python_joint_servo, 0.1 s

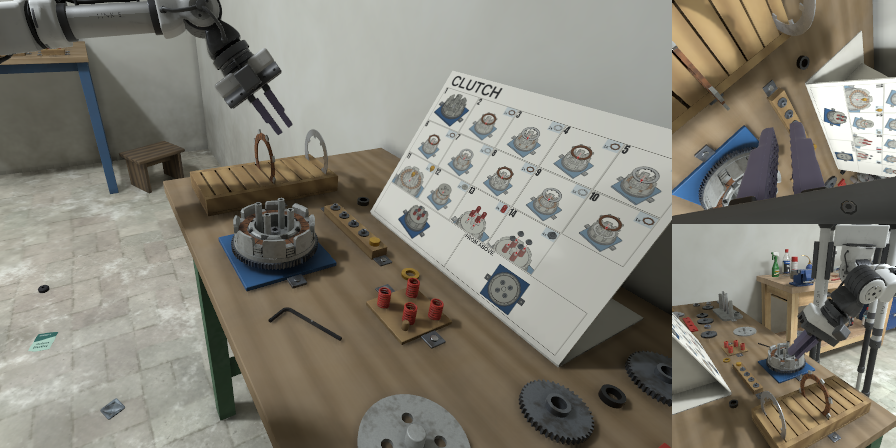R joints -52 90 85 105 -112 -63 -79, 750 -141 161, 7 -62 -78, 48 -67 57, 12. Torso joints 621. Base. Camera 71 -459 392, 83 25 -51, 31 -95 5
arm.servo_j([-0.904, 1.563, 1.478, 1.826, -1.955, -1.095, -1.372])
arm.gripper.move(0.012)
torso.move(0.621)
base.move(0.000, 0.000, 0.000)

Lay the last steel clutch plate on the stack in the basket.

arm.servo_j([-0.770, 1.659, 1.510, 1.649, -1.979, -1.196, -1.435])
